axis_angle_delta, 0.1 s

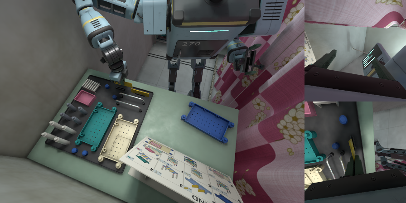R 283 -428 85, 0 -1 -100, -96 27 0, 3. L 252 223 224, 55 -24 80, -81 9 58, 110. Base. Camera 741 -231 741, -46 -4 -89, -2 100 -3

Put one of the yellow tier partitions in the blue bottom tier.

right position: 0.9 3.1 0.6; rotation: 0.05 0.08 1.00 3.1; gripper: 0.0
left position: 0.1 0.0 0.0; rotation: 0.45 0.89 -0.08 0.1
base: 0.0 0.0 0.0
